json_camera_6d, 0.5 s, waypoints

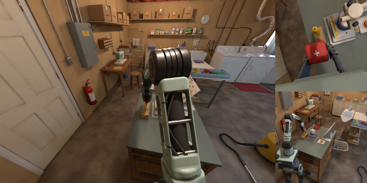R 83 66 819, 7 60 80, 98 12 -17, 41. Base. Camera 741, 0 -83 -56
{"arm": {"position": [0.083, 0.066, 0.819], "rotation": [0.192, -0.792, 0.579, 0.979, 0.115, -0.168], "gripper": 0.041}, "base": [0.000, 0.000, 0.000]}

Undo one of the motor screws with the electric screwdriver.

{"arm": {"position": [0.166, 0.026, 0.813], "rotation": [0.185, -0.793, 0.580, 0.981, 0.112, -0.160], "gripper": 0.032}, "base": [0.000, 0.000, 0.001]}
